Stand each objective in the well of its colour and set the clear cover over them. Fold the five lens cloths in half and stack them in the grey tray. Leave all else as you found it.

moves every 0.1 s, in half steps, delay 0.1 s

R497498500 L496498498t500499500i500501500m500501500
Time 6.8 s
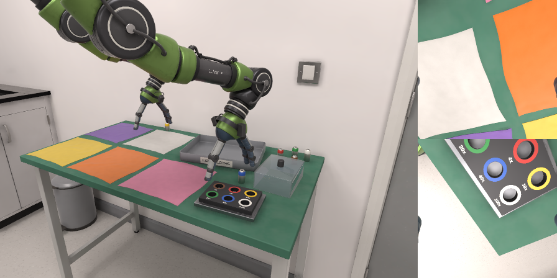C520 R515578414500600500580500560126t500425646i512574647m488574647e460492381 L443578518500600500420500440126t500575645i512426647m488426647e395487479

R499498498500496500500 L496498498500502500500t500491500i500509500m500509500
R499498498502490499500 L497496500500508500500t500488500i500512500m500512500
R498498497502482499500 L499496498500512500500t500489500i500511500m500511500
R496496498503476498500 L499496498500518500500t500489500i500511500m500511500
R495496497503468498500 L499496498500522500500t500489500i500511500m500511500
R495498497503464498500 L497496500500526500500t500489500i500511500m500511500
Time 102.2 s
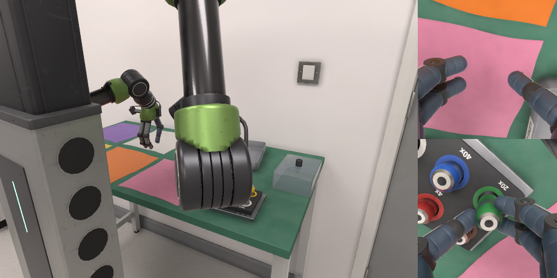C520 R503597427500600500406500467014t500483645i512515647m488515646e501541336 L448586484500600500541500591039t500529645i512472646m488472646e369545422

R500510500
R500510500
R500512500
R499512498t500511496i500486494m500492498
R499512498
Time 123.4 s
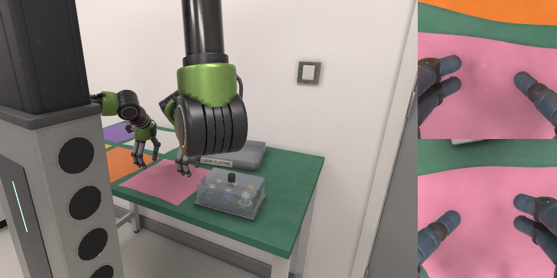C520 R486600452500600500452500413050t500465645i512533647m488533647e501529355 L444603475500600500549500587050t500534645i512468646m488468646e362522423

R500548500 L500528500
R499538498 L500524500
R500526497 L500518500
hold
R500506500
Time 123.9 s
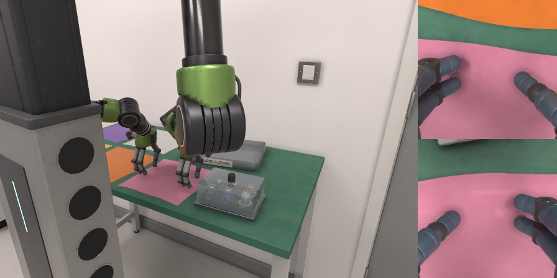C520 R486608452500600500452500412050t500465645i512533647m488533647e500530357 L444608476500600500549500587050t500534645i512468646m488468646e363523424

hold
hold
hold
R500502500 L499502498
R502506499 L499506498
R502508499 L499510498
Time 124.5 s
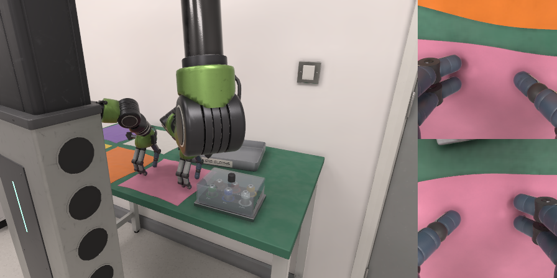C520 R486609452500600500452500412050t500465645i512533647m488533647e500530357 L444609475500600500548500587050t500534645i512468646m488468646e363523424

R499510498 L502510499
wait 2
R500502500
Rt500501500 L500502500
hold
Li500499501m500499501
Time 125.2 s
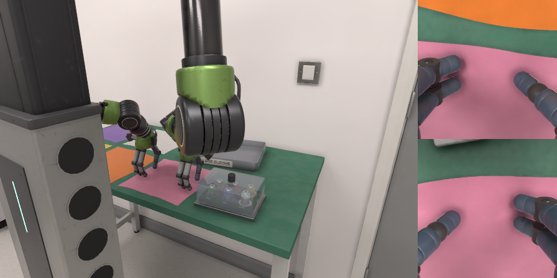C520 R486610452500600500452500412050t500466645i512533646m488533646e500530357 L444610475500600500549500587050t500534645i512467646m488467646e364523424

Rt500503500i500498500m500498500 Lt500498500i500502500m500502500
Rt500508498i500494499m500494499 Lt500491499i500507499m500507499
Rt500514497i500490498m500490498 Lt500485497i500511498m500511498
Ri500489498m500489498 Lt500486497i500512498m500512498
Rt500495502i500502501m500503501 Lt500493499
Lt500511503i500493502m500492502
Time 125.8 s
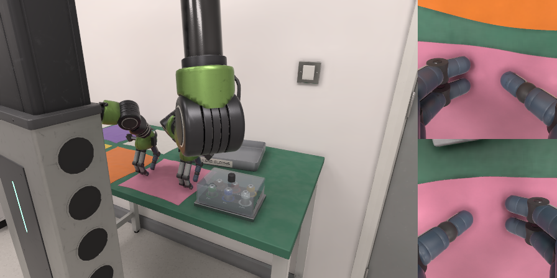C520 R486610452500600500452500412030t500477644i512525645m488524645e500530357 L444610475500600500548500587023t500519643i512478645m488479645e364523424

Rt500493502i500505502m500505502 Lt500511503i500493502m500492502
Rm500503501 L499500498i500493502
Rt500498501 Lt500504501i500495501m500496501
Rt500498500 Li500495501m500496501
Rt500501500i500501500m500501500 Lt500501500i500498500m500499500
Rt500504499i500497500m500497500 Lt500499500
Rt500508498i500495499m500494499 Lt500496499i500503500m500503500
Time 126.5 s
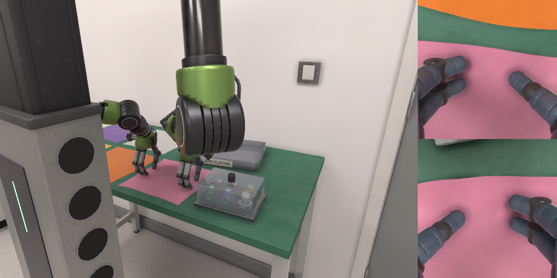C520 R486610452500600500452500412040t500470646i512528646m488528646e500530357 L444610475500600500549500587039t500529645i512473646m488473646e364523424

Rt500510498i500493499m500493499 Lt500492498i500505499m500505499
Rt500506499 Li500505499m500505499
Rt500497502i500500501m500501501 Lt500490497i500509498m500509498
Rt500495502i500502501 Lt500492498i500508499m500508499
Rt500498501i500500501m500501501 Lt500490497i500509498m500509498
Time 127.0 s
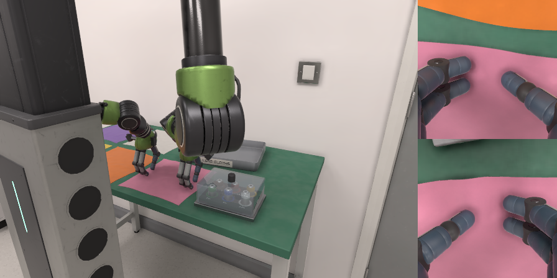C520 R486610452500600500452500412029t500477645i512523646m488523646e500530357 L444610475500600500548500587022t500519643i512480645m488480645e364523424

Lt500507503i500496502m500496502
Rt500502500i500498500m500498500 Lt500506503i500496502m500496502
Rt500509497i500493498m500493498 Lt500507503
Rt500515495i500489497m500489497 Li500497501m500497501
Ri500489497m500490497 Lt500502501i500497501m500497501
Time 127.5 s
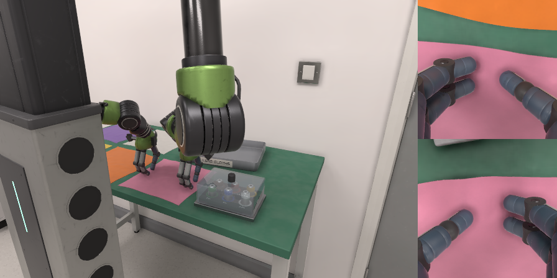C520 R486610452500600500452500413021t500482644i512521646m488519645e500530357 L444610475500600500549500587022t500521645i512481646m488481646e364523424

Rt500506499i500494499m500495499 Li500497501
Rt500491504i500504502m500505502 Lt500500501i500500501m500500501
Ri500506503m500506503 Lt500496499i500503500m500503500
Lt500490497i500508498m500508498
Rt500496501m500503501 Lt500487495i500510497m500511497
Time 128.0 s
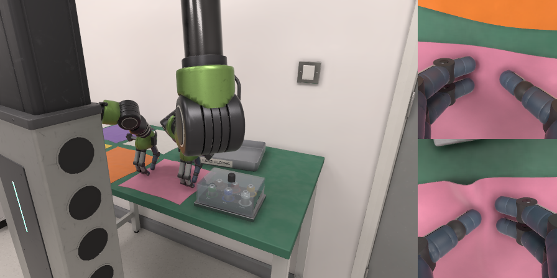C520 R486610452500600500452500412017t500482645i512517646m488517646e500530357 L444610475500600500548500587020t500519645i512481646m488481646e364523424

Rt500499501i500501501m500501501 Lt500489496i500510497m500510497
Rt500504499i500498499m500498499 Lm500506498
Rt500508497i500495498m500494498 Lt500509505i500494503m500493503
Rt500510497i500493498m500492498 Lt500511505
Rt500506498m500495499 Li500493503
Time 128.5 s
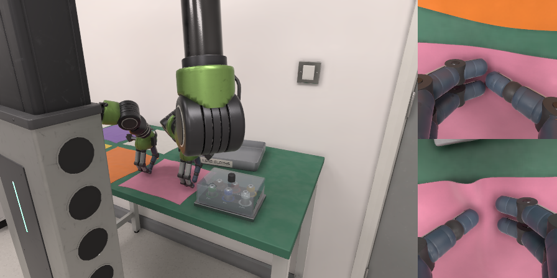C520 R486610452500600500452500413010t500486643i512514645m488514645e500530357 L444610475500600500548500587006t500512643i512488645m488488645e364523424

Rt500508497i500493498m500493498 Lt500503501i500497501m500498501
Rt500506498
Rt500492504i500506503m500505503 Lt500497500i500501500m500502500
Rt500488505 Lt500494498i500504499m500504499
Rt500494503i500504502m500504502 Lt500489495i500508497m500508497
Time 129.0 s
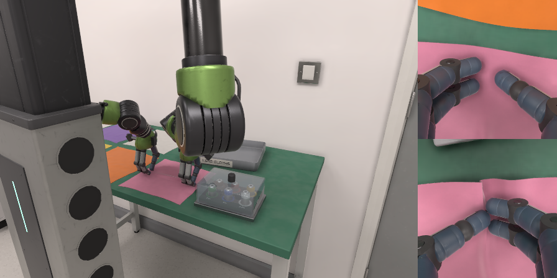C520 R486610452500600500452500412004t500489643i512511645m488511645e500530357 L444610475500600500549500587012t500515645i512486646m488486646e364523424

Rt500499501i500501501m500502501 Lt500486494i500511496m500512496
Rt500500501 Lt500491496i500508497m500508497
Ri500501501 Lt500497499i500504499m500504499
Lt500511506i500492504m500492504
hold
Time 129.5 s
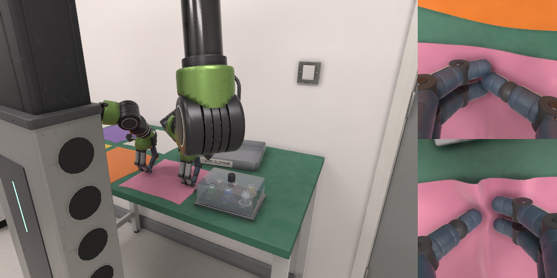C520 R486610452500600500452500413009t500486645i512513646m488513646e500530357 L444610475500600500548500587000t500504640i512494643m488494643e364523424

Rt500502499i500499499m500498499 Lt500506503i500496502m500496502
Rt500507497i500495498m500495498 Lt500498500i500502500m500502500
Rt500512495i500491497m500491497 Lt500495498i500504499m500504499
Rt500512495i500491497m500491497
Rt500510496i500492497m500492497 Lt500495498i500504499m500505499
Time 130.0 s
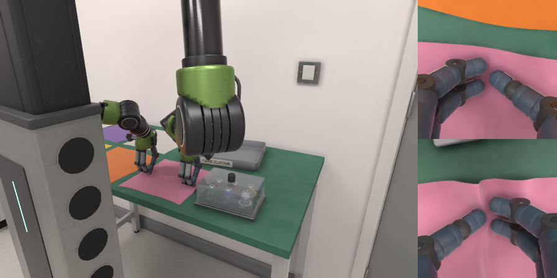C520 R486610452500600500452500413000t500494642i512507644m488507645e500530357 L444610475500600500548500587000t500508644i512492645m488492646e364523424

Rt500512494i500490496m500490496 Lt500491496i500509497m500509497
Rt500512494i500489495m500489495 Lt500486492i500513494m500512494
Ri500489495 Lt500502503i500501502m500501502
Rt500511494i500489495
Li500501502m500501502
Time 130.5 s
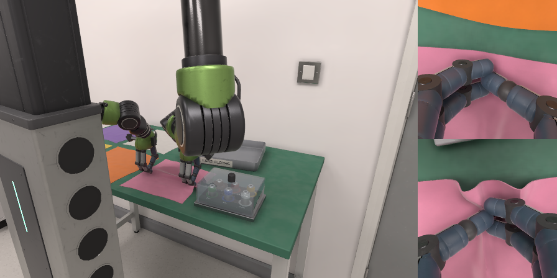C520 R486610452500600500452500412000t500497641i512505644m488505644e500530357 L444610475500600500549500587000t500505643i512496645m488496645e364523424

Lt500498502i500503501m500504501
Rm500490496 Lt500497501i500503501
Lt500495500i500503500m500503500
Lt500492496i500506497m500507497
Rt500512494i500489495 Lt500484492i500513494m500513494
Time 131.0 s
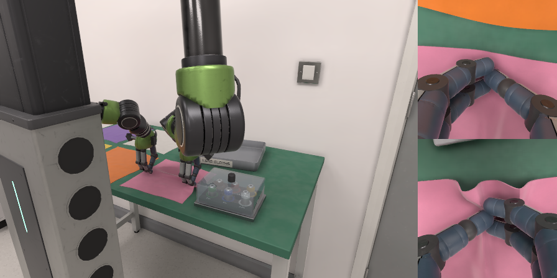C520 R486610452500600500452500412000t500497641i512505644m488504644e500530357 L444609475500600500549500587000t500505646i512498647m488498648e364523424

Lt500478487i500518490m500519490
Rm500490495
Lt500481488m500518490
Li500517491
Lt500482489
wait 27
L501496502
L501490502t500483490m500516491
L503488500t500494495i500505496m500505496
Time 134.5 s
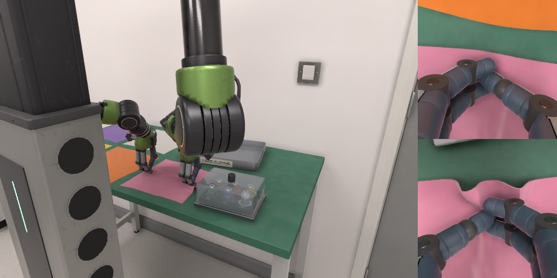C520 R486610452500600500452500412000t500497641i512505644m488504644e500530357 L444609475500600500549500587000t500501644i512499646m488499647e364523424

L503488500t500516500i500484500m500484500
L503492498t500530501i500469501m500470500
L503496498i500472501
Lt500519501i500481500m500480500
L503500498
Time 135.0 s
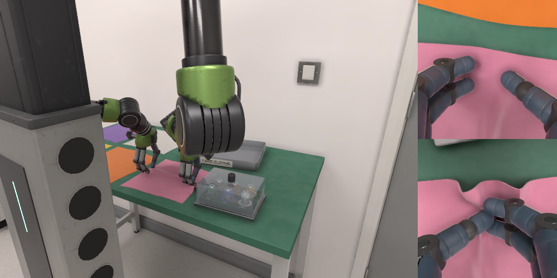C520 R486610452500600500452500412000t500497641i512505644m488504644e500530357 L445608475500600500548500587039t500529645i512473647m488473647e363523424

L503500498m500496500
L503500498
L503500498
L503500498
L503500498
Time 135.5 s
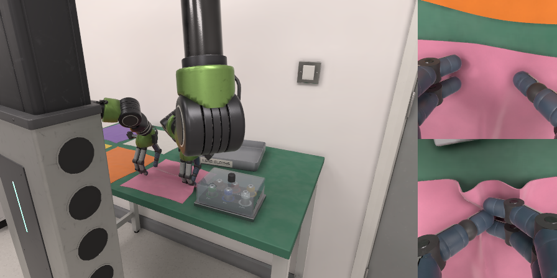C520 R486610452500600500452500412000t500497641i512505644m488504644e500530357 L445608475500600500549500587049t500534645i512467647m488467647e363523425

L503500498
hold
hold
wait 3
L500502500
L500506500
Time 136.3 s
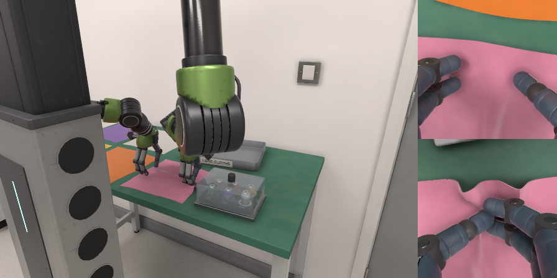C520 R486610452500600500452500412000t500497641i512505644m488504644e500530357 L446608475500600500549500587049t500534645i512467647m488467647e363523426

L500510500
L502512499
L502512499
L502510499
hold
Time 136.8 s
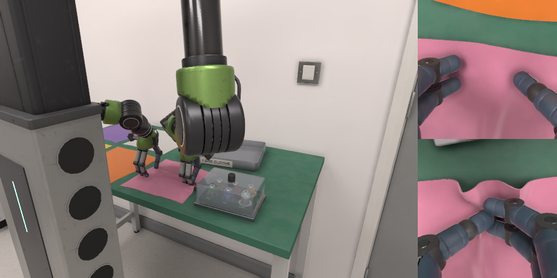C520 R486610452500600500452500412000t500497641i512505644m488504644e500530357 L446610475500600500549500587049t500534645i512467646m488467647e364524426

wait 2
Lt500498500i500501500m500502500
Lt500493499i500505500m500505500
Lt500489498i500508499m500509499
Lt500488498i500509499m500510499
Lt500489497i500512498m500512498
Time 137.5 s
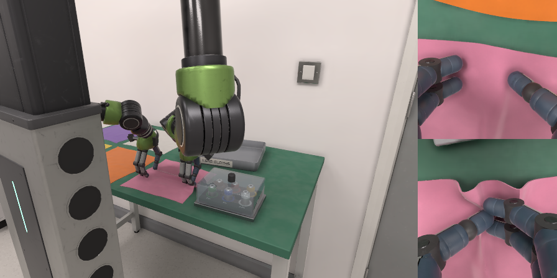C520 R486610452500600500452500412000t500497641i512505644m488504644e500530357 L446610474499600500549501587037t500524644i512470646m488470646e364524426

Lt500495499i500509499
Lm500508499
Lt500502502
Li500500501m500505500
Lt500504502i500498501m500503501
Lt500502501i500499501m500501501
Lt500498500i500502500m500503500
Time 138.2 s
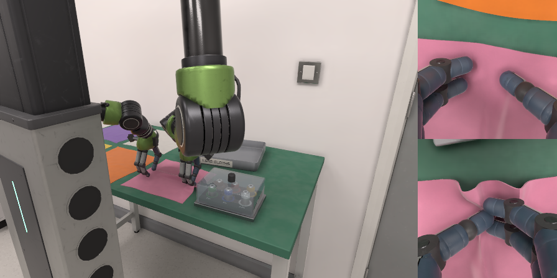C520 R486610452500600500452500412000t500497641i512505644m488504644e500530357 L446610474500600500549500587028t500521644i512478646m488473646e364524426

Lt500494498i500505499m500506499
Lt500492497i500507498m500509498
Lt500488496i500511497m500513497
Lt500489497i500509498m500514497
Lt500489496i500509498m500514497
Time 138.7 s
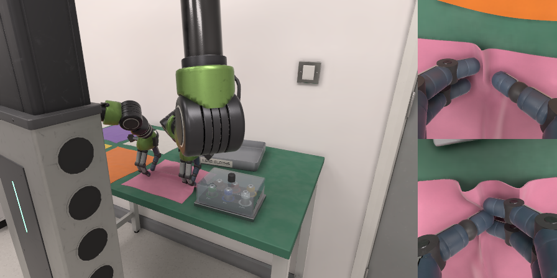C520 R486610452500600500452500412000t500497641i512505644m488504644e500530357 L446610474500600500549500587007t500509641i512488643m488482644e364524426

Lt500494498
Lt500499501i500502500m500503500
Lt500503503i500500502m500499502
Lt500504503i500498502m500497502
Lt500504503m500497502
Lt500503502i500498502
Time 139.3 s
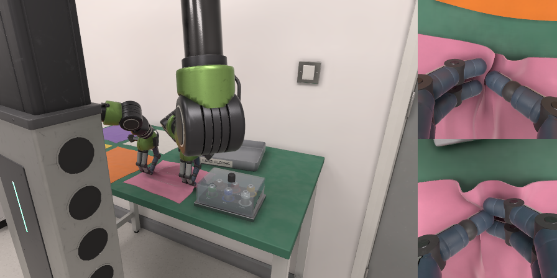C520 R486610452500600500452500412000t500497641i512505644m488504644e500530357 L446610475500600500549500587002t500508642i512490644m488488644e364524426

Lt500503502i500497502m500497502
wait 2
Lt500504501i500497501m500497501
Lt500506501i500495501
Lt500507502i500494502
Lt500504501i500497501
Lt500499501i500500501m500500501
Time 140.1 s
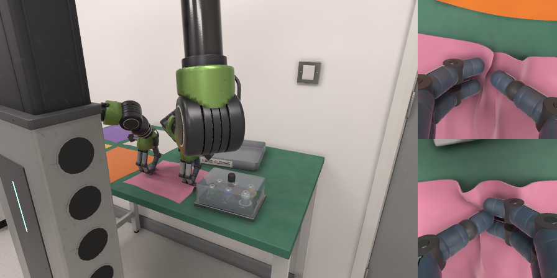C520 R486610452500600500452500412000t500497641i512505644m488504644e500530357 L446610475500600500549500587008t500512644i512488645m488486645e364524426

Lt500496499i500503500m500503500
Lt500493497i500505498m500505498
Lt500491497i500507498m500507498
Lt500490496i500509497m500509497
Lt500491496
Lt500488494i500511496m500511496
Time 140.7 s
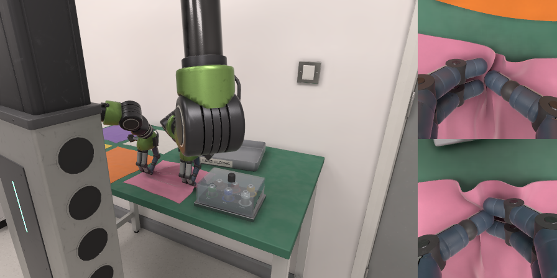C520 R486610452500600500452500412000t500497641i512505644m488504644e500530357 L446610474500600500548500587000t500506642i512492645m488491645e364524426

Lt500487493i500512495
Lm500511495
Lt500487493i500512495
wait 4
R500494500 L500494500
R500484500 L500484500
R500472500 L500472500
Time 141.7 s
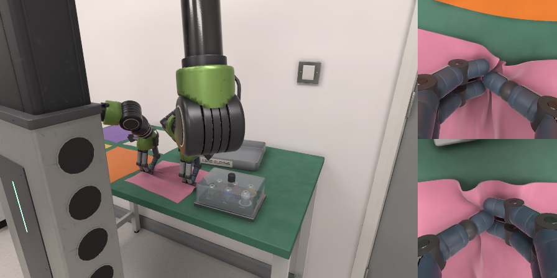C520 R486609452500600500452500413000t500499641i512504644m488504644e500530357 L446609475500600500548500587000t500505642i512494644m488492644e364524426

R500464500i500490495m500490495 L500464500
R502456499 L500454500
R503450500t500494505i500502503m500502503 L498448501
R502442503t500496505i500500503m500501503 L500440503
R502436503i500500502m500500502 L501436504
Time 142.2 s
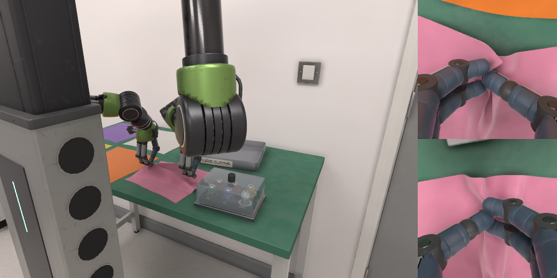C520 R486600452500600500452500413000t500495644i512505647m488505646e500529355 L446600475500600500548500587000t500505642i512494644m488492644e362522424

R502432503t500505498i500494498m500494498 L501432504
R502432503 L502432503
R502450503t500501499i500498499m500498499 L501450502
hold
Rt500501500 L500492500
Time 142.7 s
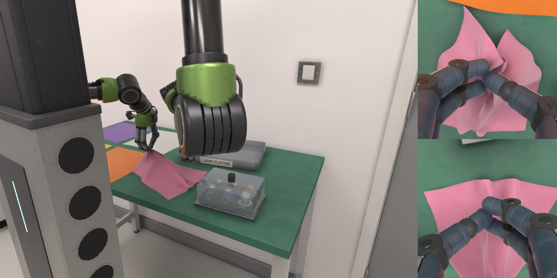C520 R487588453500600500452500412000t500496645i512504647m488504646e500529354 L446588476500600500548500587000t500505642i512494644m488492644e361521423

Ri500498499m500498499
hold
hold
L499500498
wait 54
R497504500t500499500i500501500m500501500 L500504500
R494508499t500488501i500512501m500511501 L497508500
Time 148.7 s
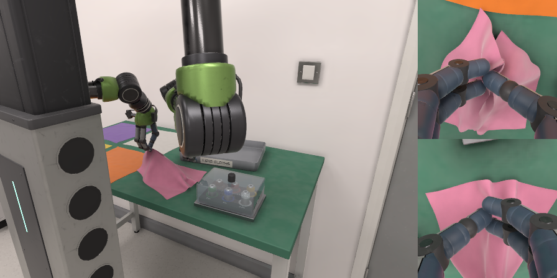C520 R487588453500600500452500413000t500495645i512504647m488504646e500529354 L446588476500600500549500587000t500505642i512494644m488492644e361521423

R491512502t500477501i500520500m500517500 L497512500
R490516500t500477500i500523500m500523500 L497512500
R488518501t500483500i500518500m500518500 L497512500
R486522501 L497512500
R482524504m500505500 L497512500
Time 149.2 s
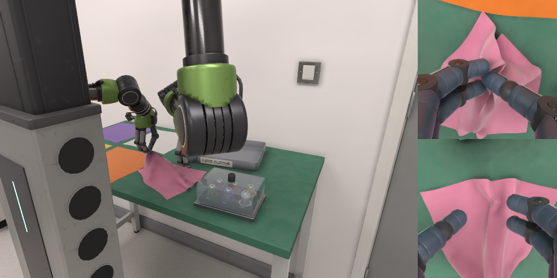C520 R485591454500600500452500413043t500469646i512530647m488529647e501529356 L446591476500600500548500587000t500505642i512494644m488492644e361521423

R481528502 L497514500
R481530502 L496514501
R482532504 L496512501
R487532503 L497512500
R488534501 L497512500
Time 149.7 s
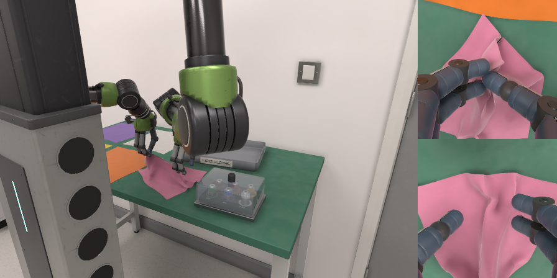C520 R481598454500600500452500412046t500468646i512531647m488531647e501530358 L445594476500600500548500587000t500505642i512494644m488492644e361521422

R494534499 L497514500
R497532500 L497512500
R499530498 L497512500
R500528500 L497512500
R500526500 L497512500
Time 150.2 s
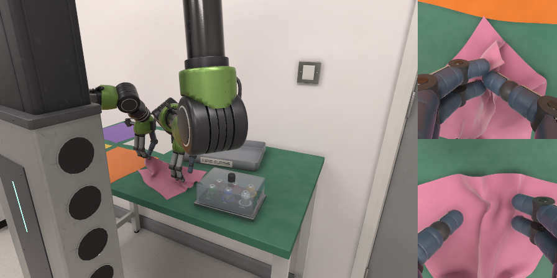C520 R480605454500600500452500412046t500468646i512531647m488531647e501530360 L444596476500600500548500587000t500505642i512494644m488492644e361521422

R502526499 L497510500
R500522500
R502522499 L500504500
R500518500
R500516497500502500500i500501500 L500500500
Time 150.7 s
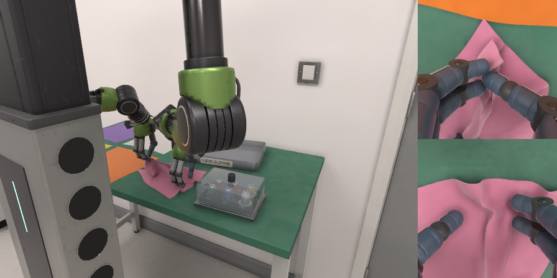C520 R480609454500600500452500412046t500468646i512530647m488532647e501531361 L444598476500600500548500587000t500505642i512494644m488492644e361521422

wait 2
R500508500500500500500
hold
Rt500501500i500501501
Rt500501500i500501501
Rt500503499i500499500m500498499
Rt500507498i500496499m500495499
Rt500511497i500493499m500492498
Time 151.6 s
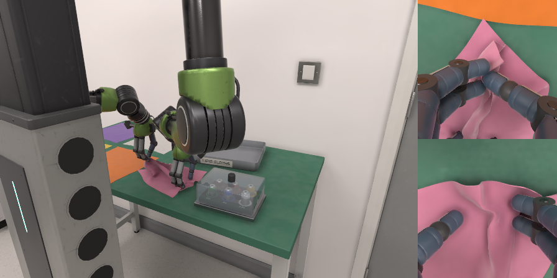C520 R480610454500600500451500413045t500468645i512531646m488531646e500531361 L444598476500600500548500587000t500505642i512494644m488492644e361521422

Rt500512497i500491499m500490498
Rt500514496i500486498m500486497
Rt500511497i500486498m500488498
Rt500503500i500490499m500494500
Rt500488504i500501502m500507503
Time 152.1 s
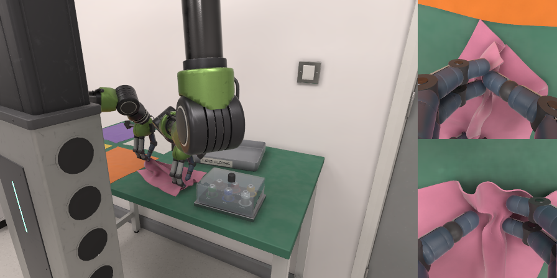C520 R480610454500600499451499413017t500486641i512523644m488518644e500531362 L444598476500600500548500587000t500505642i512494644m488492644e361521422

Rt500489505i500501503m500508504
Rm500507503
Rt500500501i500498502m500502501
Rt500503499i500498500m500497499
Rt500510497i500493498m500491498
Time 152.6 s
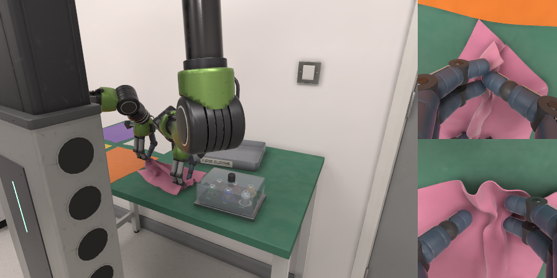C520 R480610454500600499451499413029t500477645i512524646m488522647e500531362 L444598476500600500548500587000t500505642i512494644m488492644e361521422

Rt500515495i500489497m500488496
Rt500514495i500488497m500488496
Rt500510496i500487497m500489496
Rt500503499i500491499m500494499
Rt500498502i500498501m500499501
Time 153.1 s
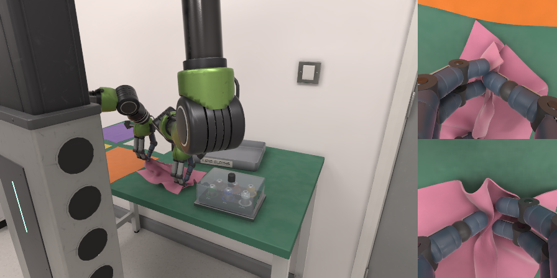C520 R480611454500600500451500413002t500493640i512514643m488510643e500531362 L444598476500600500548500587000t500505642i512494644m488492644e361521422

Rt500497503i500499501m500500502
Rt500496503i500500501m500501501
Rt500499502i500499501m500500501
Rt500501500i500498500m500499500
Rt500503499i500497500m500498500
Rt500506498i500493499m500494499
Rt500508496i500492498m500493497
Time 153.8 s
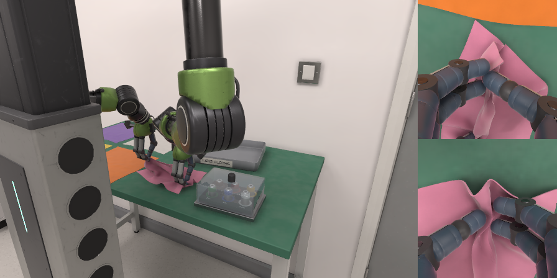C520 R480610454500600500451500413003t500491643i512514644m488509645e500531362 L444598476500600500548500587000t500505642i512494644m488492644e361521422

Rt500514493i500487496m500488495
Rt500515492i500485494m500486494
Rt500515492i500485494m500486494
Ri500485494
Rm500485493
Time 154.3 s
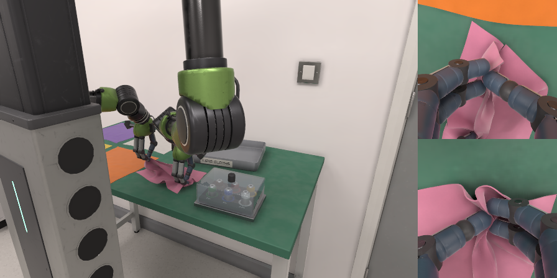C520 R480610454500600500451500413000t500495641i512507643m488508644e500531362 L444598476500600500548500587000t500505642i512494644m488492644e361521422

hold
Rt500514492
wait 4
R502494499 L502494499
R502484499 L502488499
R503472500 L502480499
R504462499 L502474499
R506454498 L502470499
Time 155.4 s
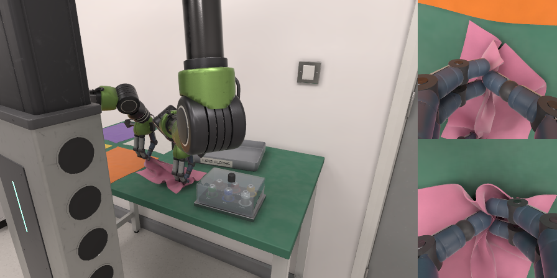C520 R480608455500600500451500413000t500495641i512507643m488507644e501531360 L444596476500600500548500587000t500505642i512494644m488492644e361521422

R508446497 L503466500
R510442497 L503460500
R512438496 L503456500
R512438499 L503454500
R510436500 L504454502
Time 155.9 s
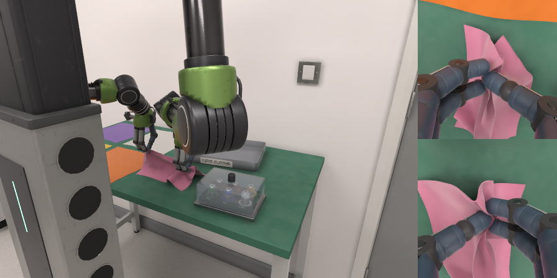C520 R482596454500600500451500413000t500495641i512507643m488507644e501530357 L445588476500600500548500587000t500505642i512494644m488492644e360521421

R508438501 L504456502
R508438501 L504460502
R507442502 L503462500
R507444502 L503464500
R507450502 L503468500
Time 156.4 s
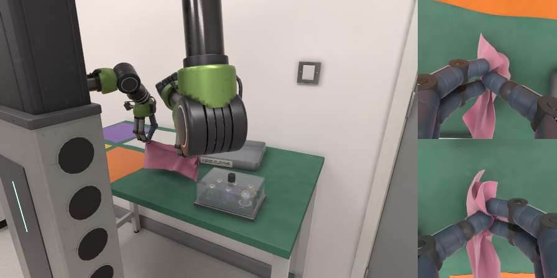C520 R484583454500600500451500413000t500495641i512507643m488507644e501530357 L445579477500600500548500587000t500505642i512494644m488492644e360521422

R507454502 L503470500
R504460502 L503474500
R503464500 L503476500
R503470500 L500480500
R503474500 L500482500
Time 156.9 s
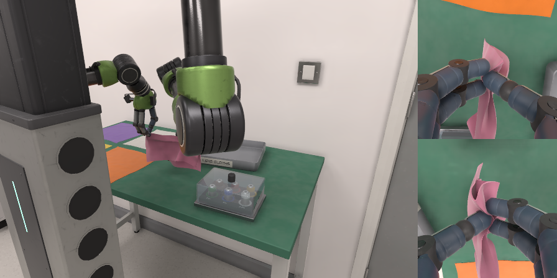C520 R485574455500600500451500413000t500495641i512507643m488507644e500530358 L446573477500600500549500587000t500505642i512494644m488492644e361521422

R503484500 L500488500
hold
hold
hold
hold
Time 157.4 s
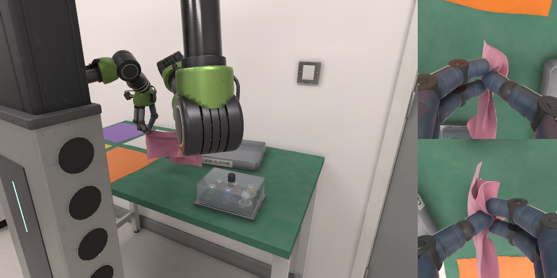C520 R485572455500600500451500413000t500495641i512507643m488507644e500530358 L446571477500600500548500587000t500505642i512494644m488492644e361521422

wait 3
R509498505 L508498504
R519498511 L516498508
R528498519500502500500 L527498515500498500500
R534500521 L532500518500496500500
R542500528 L539500523500494500500
R549500533500502500500 L543500525500494500500
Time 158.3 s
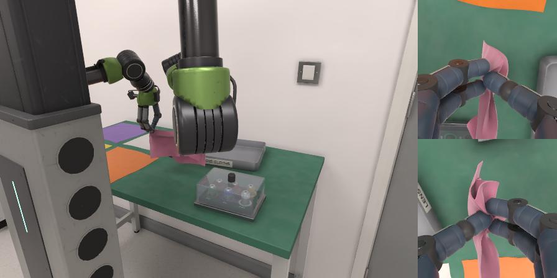C520 R490571458500600500451500413000t500495641i512507643m488507644e497531360 L450571480500600500547500588000t500505642i512494644m488492644e367525425

R555500538 L549500527500494500500
R561500542500504500500 L556498532500494500500
R566498545 L560500534500494500500
R569498545502504499500 L562498537500492500500
R570498547 L562500537500492500500
